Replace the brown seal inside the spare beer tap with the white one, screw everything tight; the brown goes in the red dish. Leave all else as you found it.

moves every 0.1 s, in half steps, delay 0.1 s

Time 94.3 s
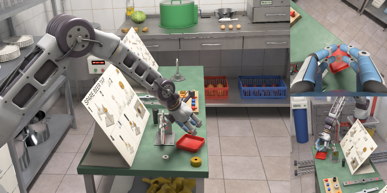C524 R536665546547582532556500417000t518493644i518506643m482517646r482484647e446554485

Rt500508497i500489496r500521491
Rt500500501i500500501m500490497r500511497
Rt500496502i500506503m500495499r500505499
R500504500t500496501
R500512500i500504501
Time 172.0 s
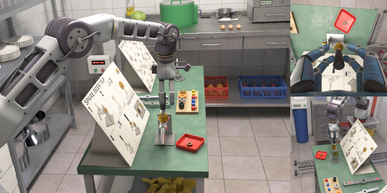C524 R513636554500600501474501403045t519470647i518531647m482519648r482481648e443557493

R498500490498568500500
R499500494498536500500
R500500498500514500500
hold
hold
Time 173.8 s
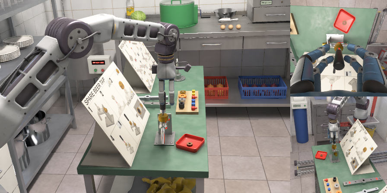C524 R513636555500600500513500401042t519471647i518529647m482522647r482478647e443559495

R492500518502378500500t500501500m500506500r500494500
R489500515502378500500
R487500513502380500500m500503499
R483500508500380500500r500499499
R483500506500378500500
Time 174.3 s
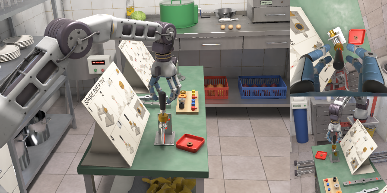C524 R510636559500600500593500464040t519472647i518528647m482528647r482472647e441558496

R484500502502378500500
R485498495502378502500
R486496491500378500500
R489498488500378500500
R493496485500380500500
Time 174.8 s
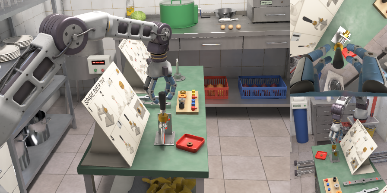C524 R507636558501600500576499565040t519472647i518528647m482528646r482472646e439554495

R496496484500380502500
R501496487500378502500
R506496488500378500500
R508494490502378500500
R509494494502378500500
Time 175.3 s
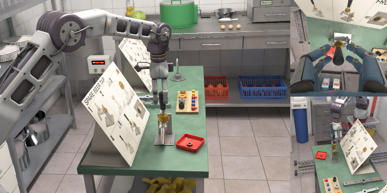C524 R507635555500600500479500598040t519472647i518528647m482528646r482472646e438552493

R510496498500380500500
R507496503500380500500
R505496503500378500500
R505498503502378500500
R502500502500378500500
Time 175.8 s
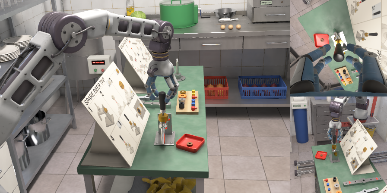C524 R509634555500600500404500528040t519472647i518528647m482528646r482472646e440554493

R500500502500382500500
R498500502500404500500
R500500500502432500500
R500500500500464500500
R500500500500486500500
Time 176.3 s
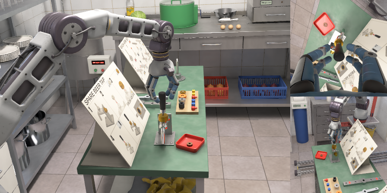C524 R509633555500600500410500456040t519472647i518528647m482528646r482472646e440554493

hold
hold
Rt500502500i500498500m500499500r500501500
R500500500500502500500t500505500i500494500m500495500r500504500
hold
Rt500505500i500494500m500495500r500504500
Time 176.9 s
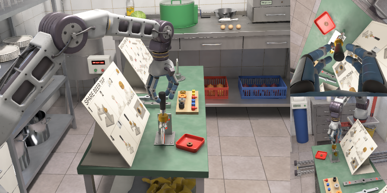C524 R509634555500600500410500456032t519476647i518524647m482525646r482475646e440554493

Rt500505500i500494500m500495500r500504500
R500500500500502500500t500505500i500494500m500495500r500504500
Rt500505500i500494500m500495500r500504500
Rt500505500i500494499m500495500r500504500
Rt500505500i500494499m500495500r500504500
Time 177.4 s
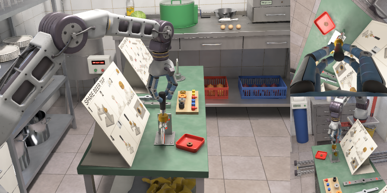C524 R509634555500600500410500456017t519483647i518516647m482518646r482480646e440554493

R500500500500502500500t500505500i500495500m500495500r500504500
Rt500505500i500496500m500495500r500504500
Rt500505500i500496500m500495500r500504500
Rt500505500i500495500m500495500r500504500
R500500500500502500500t500505500i500495500m500495500r500504500
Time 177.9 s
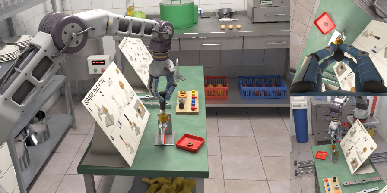C524 R509634555500600500410500457003t519491647i518510647m482511647r482486646e440554493

Rt500505500i500500499m500495500r500504500
R500500500500502500500i500501500m500500499r500504501
R500500500500512500500m500500499r500504500
R500500500500526500500r500505500
R500500500500546500500r500506500
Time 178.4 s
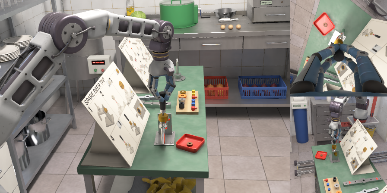C524 R509634555500600500406500466000t519494647i518510647m482511647r482491647e440554493

R500500500500568500500t500506497i500492497m500492497r500507497
R500500500500594500500t500518490i500475487m500475487r500523487
R500500500498610500500t500528482i500463474m500463475r500535474
R500498500498618500500t499524485i500468479m500469480r500530479
R500498500500622500500t499525484i500465476m500467478r500532477
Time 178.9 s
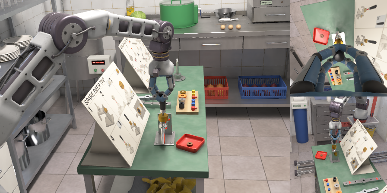C524 R509634555500600500411500546000t519497646i518507646m482506644r482496645e440554494

R500498500500622500500t499528481i500462472m500464474r500535473
R500498500500622500500t499529479i500460470m500463472r500537471
R500498502500622500500
R500498502500622500500
R500498502498620500500t499528480
